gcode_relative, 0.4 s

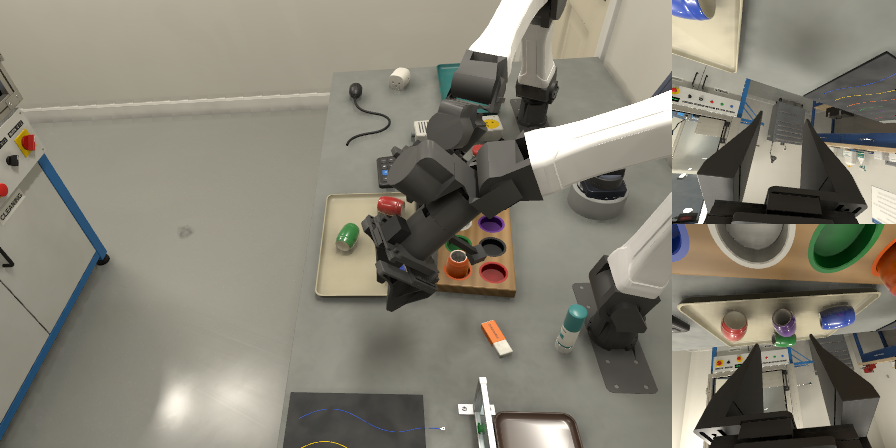R 353 85 76, 63 15 -76, -23 97 0, 60. L 405 304 115, 69 18 -70, -26 96 -1, 51. Camera 393 753 707, 12 -70 -70, -99 -7 -10

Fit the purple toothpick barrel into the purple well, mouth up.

T1 G91 G1 X9.5 Y2.3 Z-13.7 A0.0 B-0.4 C0.8 S60.0
